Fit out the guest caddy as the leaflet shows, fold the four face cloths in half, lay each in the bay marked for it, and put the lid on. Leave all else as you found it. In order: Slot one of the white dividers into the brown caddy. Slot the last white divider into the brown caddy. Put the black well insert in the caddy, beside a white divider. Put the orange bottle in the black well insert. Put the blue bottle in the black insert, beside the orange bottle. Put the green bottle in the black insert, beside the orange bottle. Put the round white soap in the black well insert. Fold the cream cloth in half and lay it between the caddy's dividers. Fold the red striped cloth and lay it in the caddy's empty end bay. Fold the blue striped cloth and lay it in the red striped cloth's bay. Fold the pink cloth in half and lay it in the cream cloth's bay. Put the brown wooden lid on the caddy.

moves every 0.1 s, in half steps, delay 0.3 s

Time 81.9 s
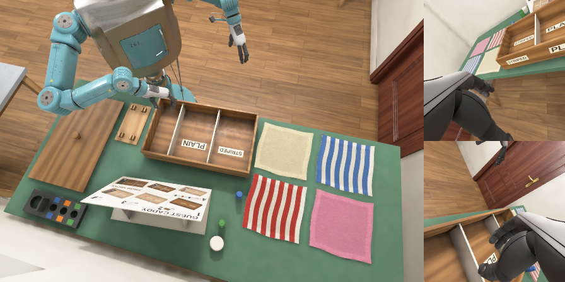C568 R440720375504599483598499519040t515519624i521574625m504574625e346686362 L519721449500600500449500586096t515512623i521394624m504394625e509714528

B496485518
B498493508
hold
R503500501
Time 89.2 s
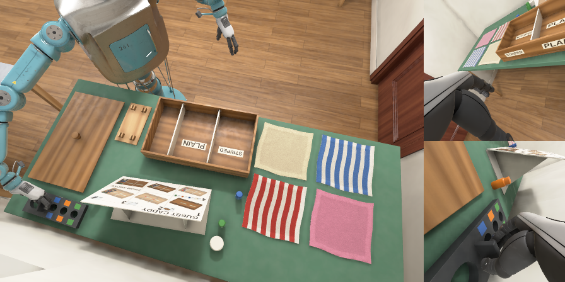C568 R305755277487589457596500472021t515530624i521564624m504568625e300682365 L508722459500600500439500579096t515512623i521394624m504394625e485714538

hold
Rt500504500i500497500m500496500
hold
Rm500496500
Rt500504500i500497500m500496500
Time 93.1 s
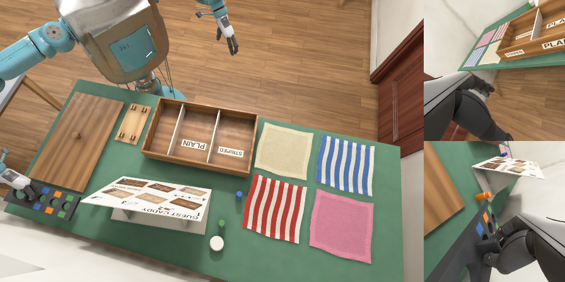C568 R306730284487589457596500472004t515538623i523556625m503558626e285668377 L508722459500600500439500579096t515512623i521394624m504394625e485714538

hold
hold
hold
hold
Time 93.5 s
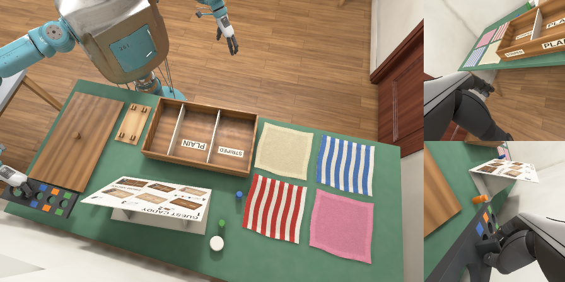C568 R307726286487589457596500472004t515538623i524556625m503558626e284666379 L508722459500600500439500579096t515512623i521394624m504394625e485714538

hold
Re497508502
hold
R500498500499500498500t505526489i493483492m499486493e498512504 Le500502500
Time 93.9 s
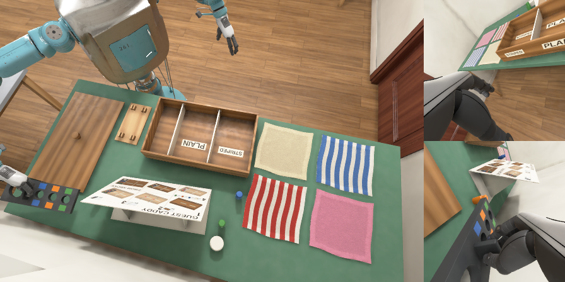C568 R307727286487589457596500472004t516537623i527554624m506558626e284666379 L508722459500600500439500579096t515512623i521394624m504394625e485714538

Re497508502
hold
Re498510501 Le498500501
R503498501
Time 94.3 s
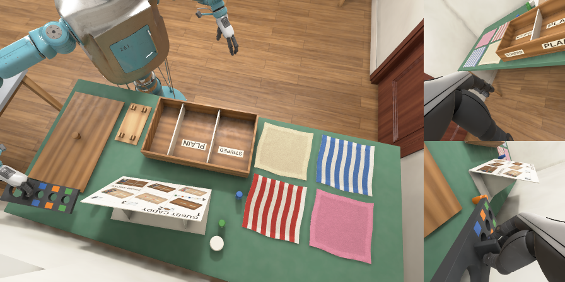C568 R306727286487589457596500472004t516537623i526554624m505558626e283668380 L508722459500600500439500579096t515512623i521394624m504394625e486714538

R505496509499500498500
R508500521499500498500
R512496528498500497500e479504528
R514496531497502495500e477506532
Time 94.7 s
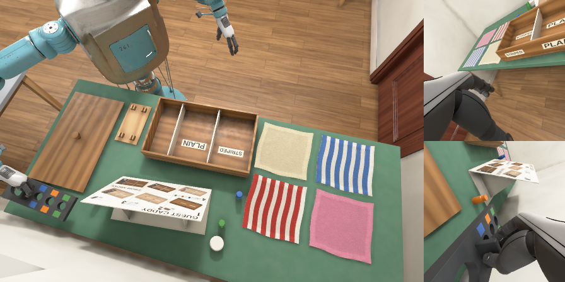C568 R307726286488589456596500472004t516537623i522556625m503556625e283670380 L508722459500600500439500579096t515512623i521394624m504394625e485714538

R516496535496502493500e477506536
R519496540498500492500
R520498546499500494500
R522498550498502492500
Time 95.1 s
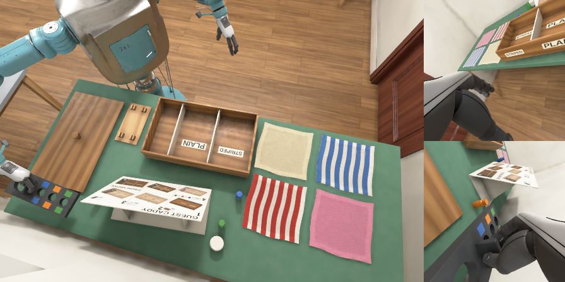C568 R309726291489589455596498471004t516537623i522556625m503556625e279670385 L508722459500600500439500579096t515512623i521394624m504394625e486714538

R523496556496502493500
R525496559495502491500
R529496562497502490500
R533496562497502490500
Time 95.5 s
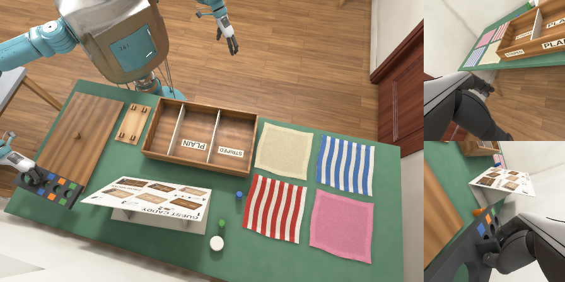C568 R313726300492588454595493471004t516537623i522556625m503556625e275670394 L508722459500600500439500579096t515512623i521394624m504394625e485714538

R538496559496502489500
R544496556496502489500
R548496551497502490500
R551496544497504495500e500466512
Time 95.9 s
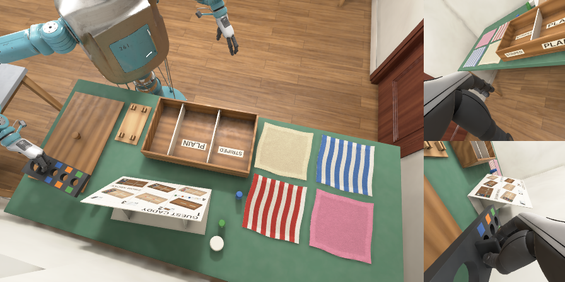C568 R319725312496587451594487469004t516537623i522556625m503556625e271668405 L508722459500600500439500579096t515512623i521394624m504394625e485714538

R547496533498504497500e506456494
R544498523499504498500e510450481
R543498519501504497500e505484485
R553498520501504497500t504525489i498482491m502487493
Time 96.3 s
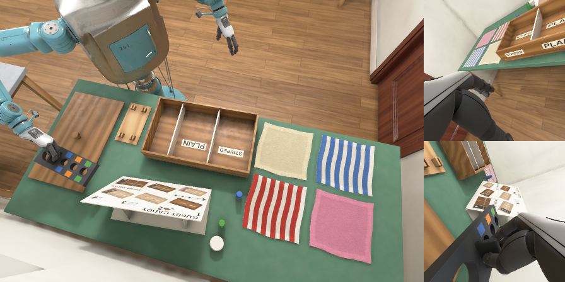C568 R328725323500586449592480467004t516537623i522556625m503556625e270663410 L508722459500600500439500579096t515512623i521394624m504394625e485714538

R563498521501506497500
R573496518500508500500i496481490
R579496512500508500500i492481490m499487493
R579496510499508498500
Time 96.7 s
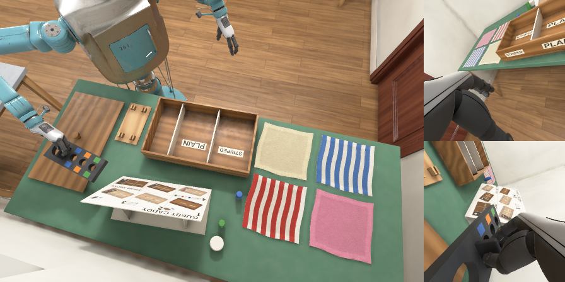C568 R337725327500586449591480465004t517537623i524555625m504556625e270661408 L508722459500600500439500579096t515512623i521394624m504394625e485714538

R579496510499508498500t506526488i497484492
R580494511500508500500i499485493
R580494511500508500500
R580496511499508498500i493482490m499486492
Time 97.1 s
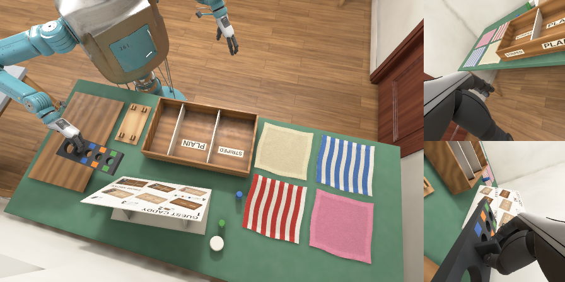C568 R353724330497586449589479460004t514536623i521554624m506557626e272673401 L508722459500600500439500579096t515512623i521394624m504394625e485714538

R580496511499508498500t506526489i496483492
R580496511499508498500
R578496511499508498500i499483492m501486492
R573496511500508500500i504486494m501488493
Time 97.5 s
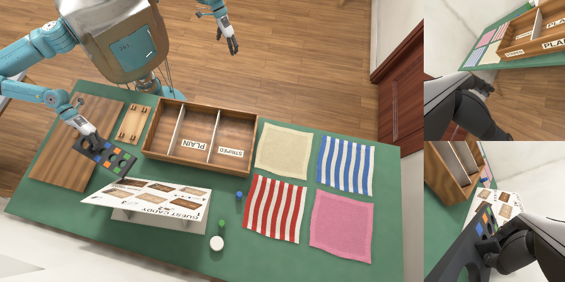C568 R369723333494586449587479455004t516537623i522556625m505556625e281673383 L508722459500600500439500579096t515512623i521394624m504394625e485714538

R568496514500508500500t501524489m501491494e590472432
R565496516500508500500t498523489i503482492m500492495
R563496517500508500500t497522490i500479491
R562498520500512500500
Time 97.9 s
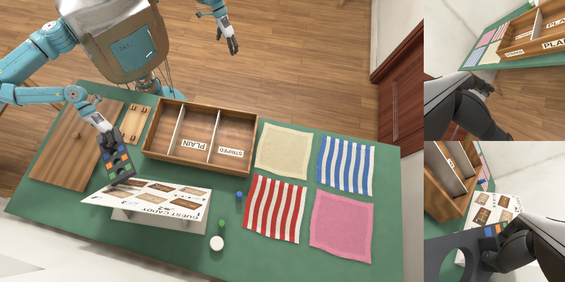C568 R385723335491586450584479449002t521538623i517557625m505552623e298668365 L508722459500600500439500579096t515512623i521394624m504394625e485714538

R560498523497516499500
R558498524497522499500t498522490i504482492m501490494
R556496525500526500500e617492479
R555496528500526500500t496522491i503481492e621486490
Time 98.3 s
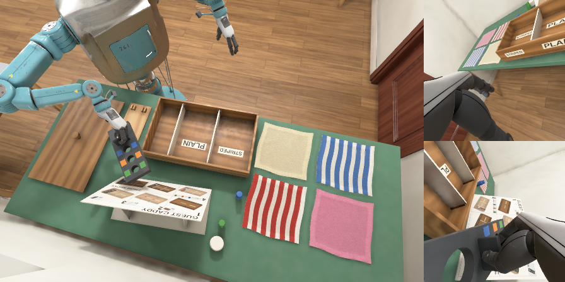C568 R398722338487586451580479444002t520539623i516558625m504553624e318664354 L508722459500600500439500579096t515512623i521394624m504394625e485714538

R553496532500526500500e615488499
R550498534499526498500e604500505
R546498536500528500500t496523490e602502513
R546498536500528500500e599494519
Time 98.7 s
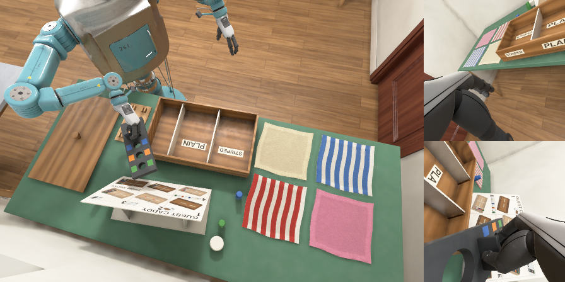C568 R410722344479586453569479431002t520538623i519558625m503553624e341662350 L508722459500600500439500579096t515512623i521394624m504394625e485714538

R543496535498526501500e597484527
R541498534498526501500t496523489e587482531
R541498534499526498500e584484537
R538498534499528498500t495523490e575486538
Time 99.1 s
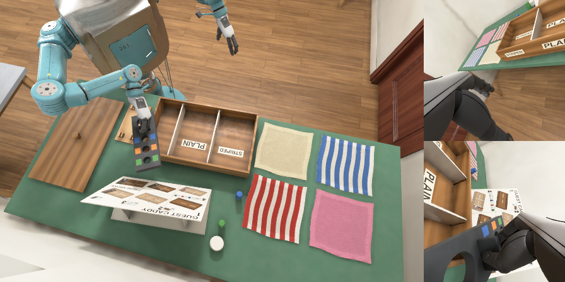C568 R419722351470586459554480418003t518538623i518557625m503554624e363662352 L508722459500600500439500579096t515512623i521394624m504394625e485714538

R533498529500528500500e566484538
R528498525500526500500e560486539
R525500523500526500500e552488537
R520502523500526500500e546490536
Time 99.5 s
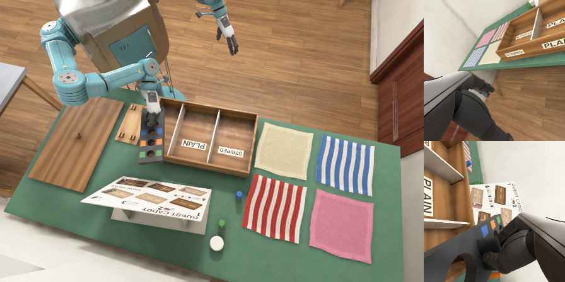C568 R427722359463586465537479410003t517538623i518557625m503554624e380659359 L508722459500600500439500579096t515512623i521394624m504394625e485714538

R516502523500526500500t497525489m502487493e542488536
R512504521497526499500e537500532
R509504520497526499500e532508528
R508506518500524500500e524510521
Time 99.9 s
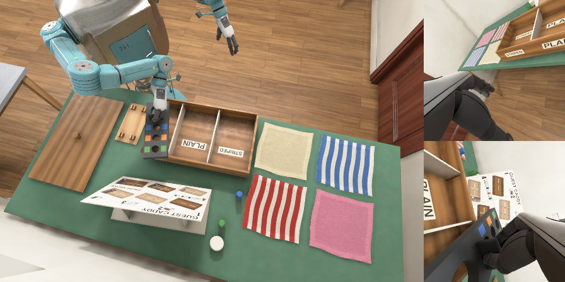C568 R432722364457586473519480404004t515537624i518556625m502555624e391656367 L508722459500600500439500579096t515512623i521394624m504394625e485714538

R507504517500524500500t497525489m504486492e522504522
R505504513500522500500e522502522
R505502513500520500500e519498521
R504502511500518500500m503487493e519498521
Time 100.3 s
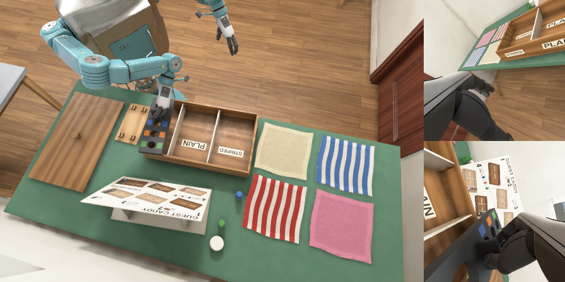C568 R434723369453586481501479402004t514537624i518556625m501555624e397657373 L508722459500600500439500579096t515512623i521394624m504394625e485714538

R504502511500516500500e515498519
R503502510498514501500e514502517
R502502508500512500500i502485493m499488494e510498513
R504502507500510500500e509502511
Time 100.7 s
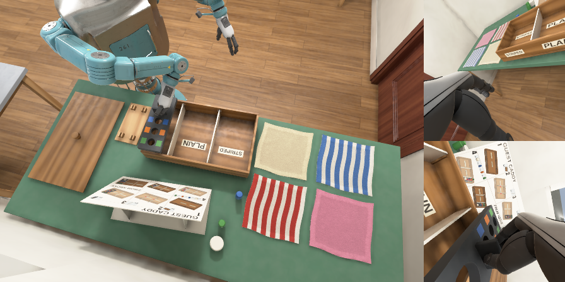C568 R435724372450586489486479403004t514536624i518555625m503556625e401657377 L508722459500600500439500579096t515512623i521394624m504394625e485714538

R503500505499510498500t503525489i501488494e508500509
Rt505525489i500489495m500483491
R501500502t507525490
hold
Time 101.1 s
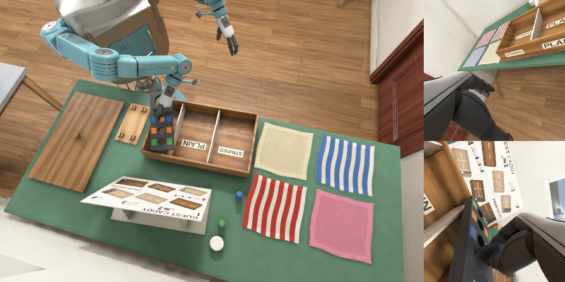C568 R435725374449586493478479405004t508537623i520553624m505559626e403657380 L508722459500600500439500579096t515512623i521394624m504394625e485714538

hold
R500498500498502501500t507526489i498490495
R501498497498506501500
R500496496499510498500
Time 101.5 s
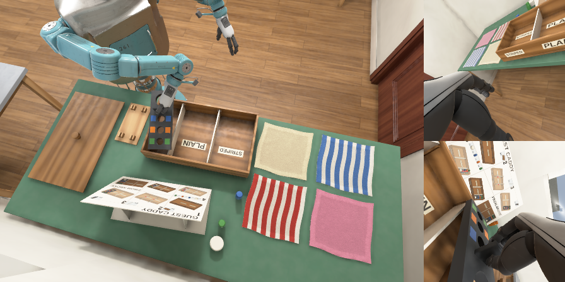C568 R436725374450586495475479405004t509536623i522552624m504559626e404657381 L508722459500600500439500579096t515512623i521394624m504394625e485714538

R501496495499512498500t508526489e504494507
R502494492497514499500
R503494494496514498500
R503496494498514497500e504496507
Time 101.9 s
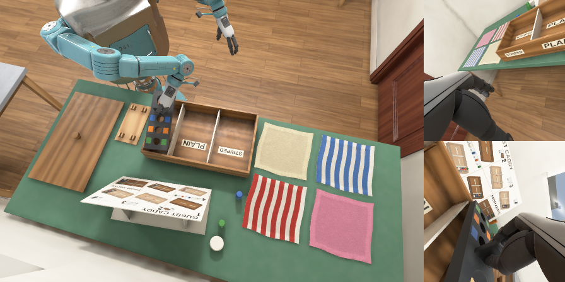C568 R436725374450586496471479407005t510536623i520554624m504558626e404657381 L508722459500600500439500579096t515512623i521394624m504394625e485714538

R500496493499512498500t508526489i500487495
R501496495497510499500
R501498497497506499500
hold
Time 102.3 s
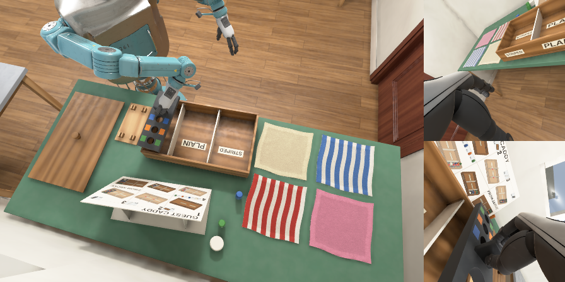C568 R436724372451587500462478410005t511536623i520554624m504558625e405657382 L508722459500600500439500579096t515512623i521394624m504394625e485714538

hold
R500498500
hold
hold
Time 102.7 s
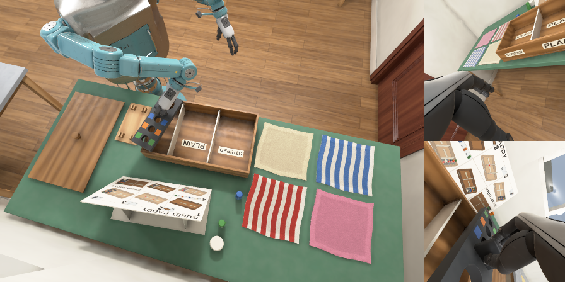C568 R436723372452587502457478412005t514536624i522555625m504557625e405657383 L508722459500600500439500579096t515512623i521394624m504394625e485714538

hold
hold
hold
Rt506526488i498485493
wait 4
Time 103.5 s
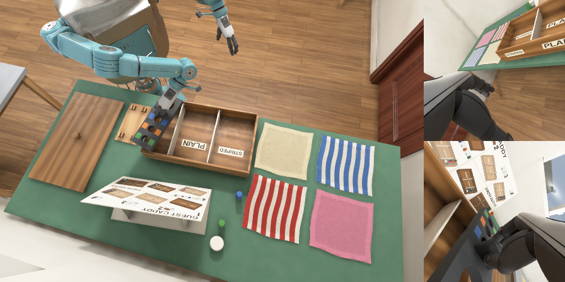C568 R436723372452588501457478412005t514536624i521555625m504556625e405657383 L508722459500600500439500579096t515512623i521394624m504394625e485714538

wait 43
R500500500
R500500500500498500500
hold
R501500502500496500500
R501502502500494500500
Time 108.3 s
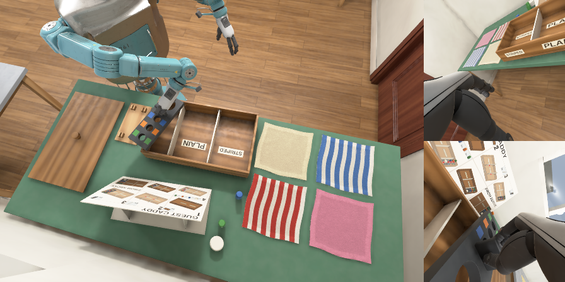C568 R436723372452588501457478412004t515537623i520556625m504556625e405657383 L508722459500600500439500579096t515512623i521394624m504394625e485714538

R499502503498492501500
R499502503498492501500e497506495
R499504503500492500500e494510490
R499506503500490500500
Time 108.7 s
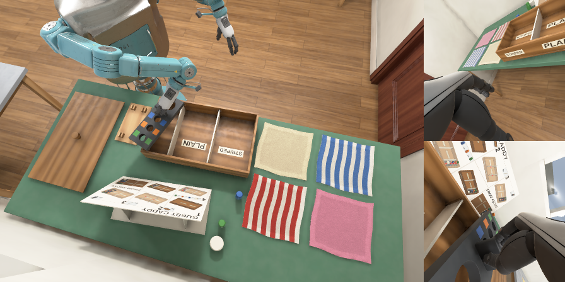C568 R437724372452588500460478411004t515537623i520556625m504556625e405657383 L508722459500600500439500579096t515512623i521394624m504394625e485714538

R499506503500488500500
R501502502499488498500e495504491
R499504503499488498500
R499506503500488500500
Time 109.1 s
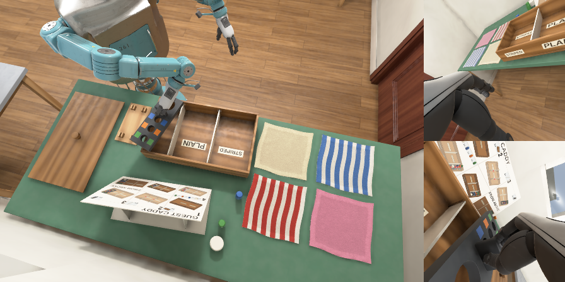C568 R436725372452588497466478409004t515537623i520556625m504556625e404658381 L508722459500600500439500579096t515512623i521394624m504394625e485714538

R499506503500488500500e496506493
R499504503500488500500
R499504503500488500500e491508489
R500504504499488498500
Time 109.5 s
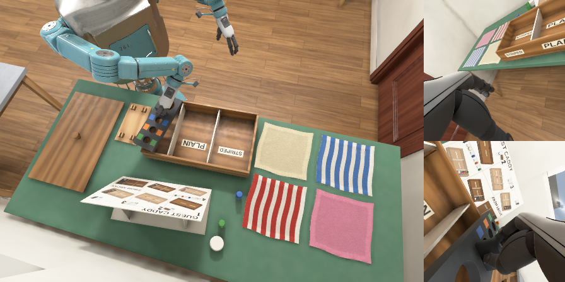C568 R436726373453588493474478406004t515537623i520556625m504556625e403658380 L508722459500600500439500579096t515512623i521394624m504394625e485714538

R500504504499488498500
R499504503500490500500e493506492
R498504501500490500500e495510491
R499504503500492500500e497508495
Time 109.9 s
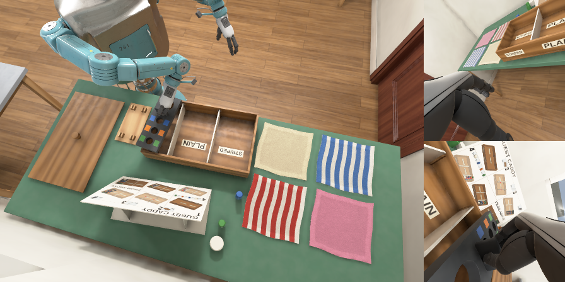C568 R436727373455588489482479404004t515537623i520556625m504556625e402660378 L508722459500600500439500579096t515512623i521394624m504394625e485714538

R501502502499492498500e497506495
R501502502t505525489i500485493m501486491
R498502501500496500500
R500500500500496500500
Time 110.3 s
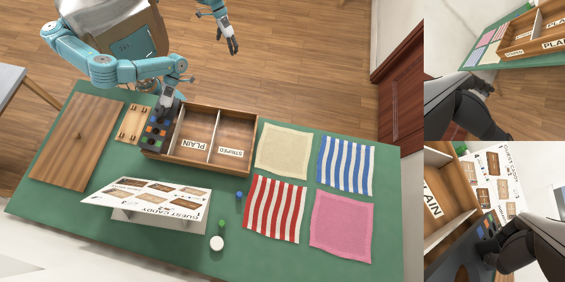C568 R436728373456589486489479403004t515537623i520556625m504556625e401661376 L508722459500600500439500579096t515512623i521394624m504394625e485714538

hold
R501500502498498501500
hold
hold
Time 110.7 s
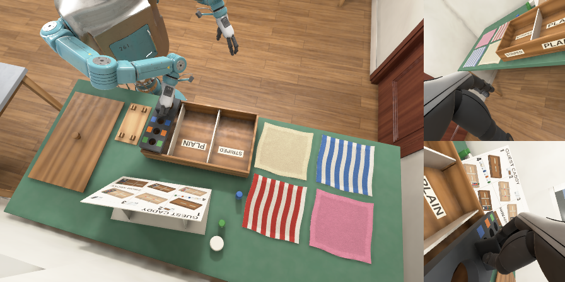C568 R436729374457589484492479403004t517537623i520556625m507555624e400661375 L508722459500600500439500579096t515512623i521394624m504394625e485714538

hold
hold
hold
hold
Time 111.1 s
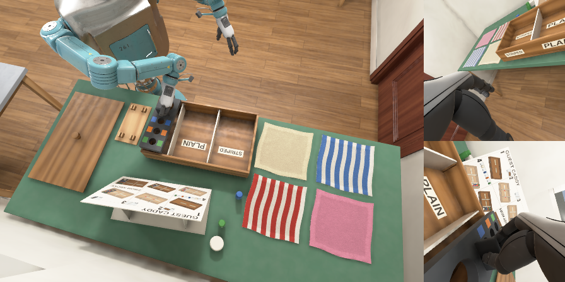C568 R436729374457589483493478403004t517536624i520556625m507555624e401661376 L508722459500600500439500579096t515512623i521394624m504394625e485714538

hold
hold
hold
hold
hold
hold
Rt502526489i500485494m498486492
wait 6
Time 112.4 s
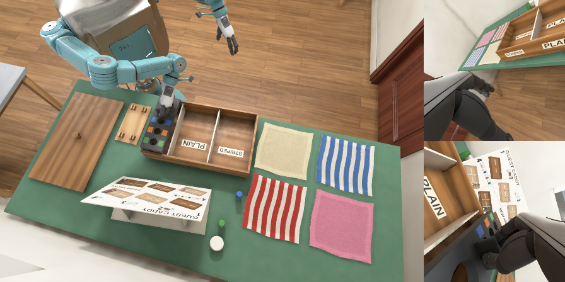C568 R436729374457589483493478403004t517536624i522556625m507555624e401661376 L508722459500600500439500579096t515512623i521394624m504394625e485714538

hold
hold
Ri498486494
hold
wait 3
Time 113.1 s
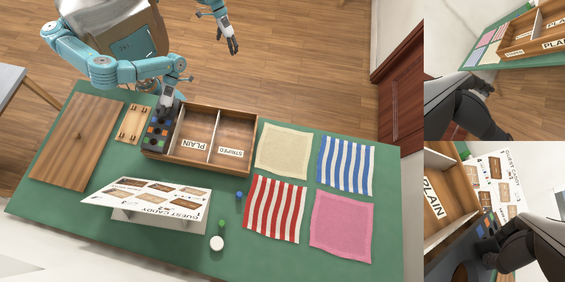C568 R436729374457589483493478403004t517536624i521556625m507555624e401661376 L508722459500600500439500579096t515512623i521394624m504394625e485714538

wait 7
R500500500500498500500
hold
R500502500
R500504500500498500500e498510497
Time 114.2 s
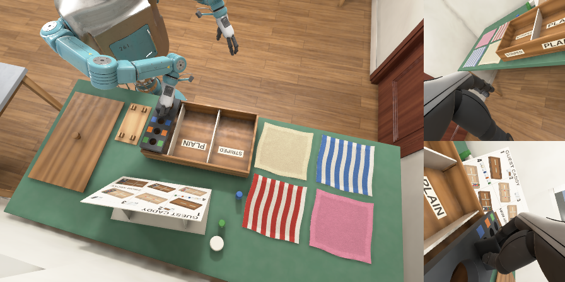C568 R436729374457589483493478403004t517536624i521556625m507555624e401661376 L508722459500600500439500579096t515512623i521394624m504394625e485714538

R501504502502498499500e497512495
R501504502502498499500e493510492
R501506502502496499500
R500506500
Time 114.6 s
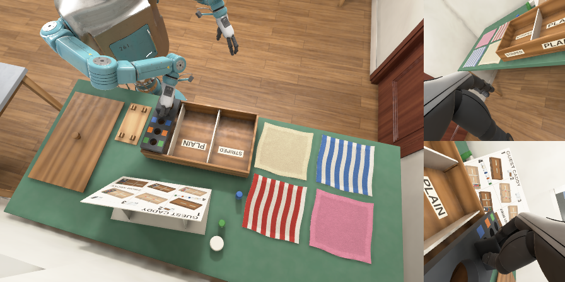C568 R436730374457589483494479402004t517536624i521556625m507555624e400662375 L508722459500600500439500579096t515512623i521394624m504394625e485714538

R502504499499498498500
hold
R500502500500498500500
hold
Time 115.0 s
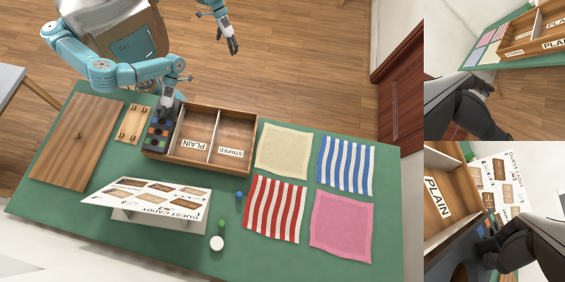C568 R437731374458589484496480402004t517536624i521556625m507555624e400664374 L508722459500600500439500579096t515512623i521394624m504394625e485714538

hold
R500500500
R501502502
R501504502
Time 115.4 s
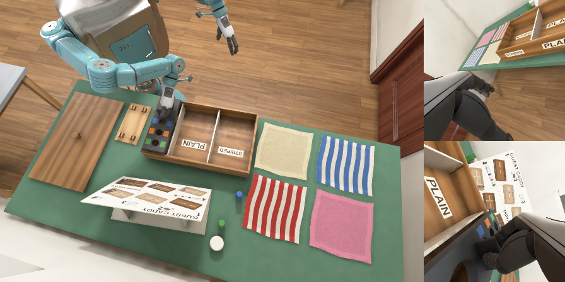C568 R437732374459590483497481402004t517536624i521556625m507555624e399664374 L508722459500600500439500579096t515512623i521394624m504394625e485714538

R500504500
R500504500
R500506500e499512498
R500506500
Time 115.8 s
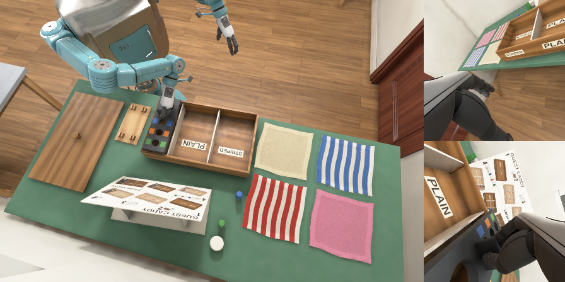C568 R437732374459590483497481402004t517536624i521556625m507555624e400664374 L508722459500600500439500579096t515512623i521394624m504394625e485714538

R500504500
R500502500
hold
R500500500
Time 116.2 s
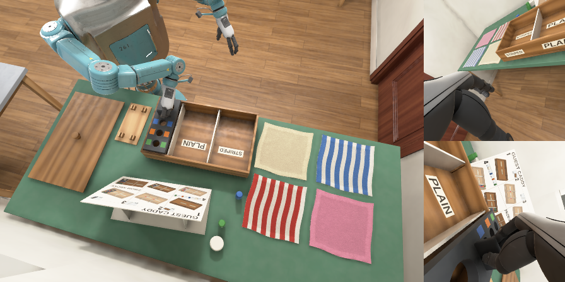C568 R437733374459590484497481402004t517536624i521556625m507555624e399666374 L508722459500600500439500579096t515512623i521394624m504394625e485714538

hold
hold
R500500500
R498500501
